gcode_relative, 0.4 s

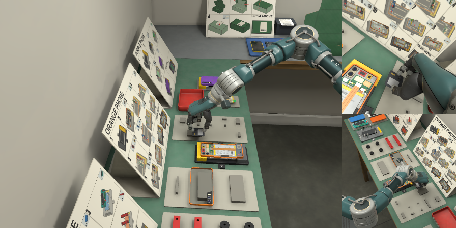R 612 -120 54, 0 2 -100, 97 25 0, 16, tips 15 25 124, 15 68 125, 7 45 64, -10 43 57, -22 42 51. Base. Camera 379 825 833, 27 -76 -59, -94 -33 -2

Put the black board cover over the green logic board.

G91 G1 X-40.3 Y46.0 Z-6.0 A0.7 B0.2 C-0.1 S1.5
